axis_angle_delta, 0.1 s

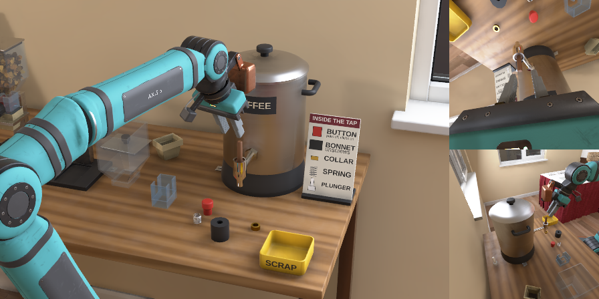R 425 -200 1032, 39 -22 -89, 50 87 1, 30. Base. Camera -1035 -331 1731, 89 9 -46, 9 -100 -2

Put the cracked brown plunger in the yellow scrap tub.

position: 0.5 -1.4 -0.9; rotation: -0.86 -0.31 -0.40 0.2
base: 0.0 0.0 0.0
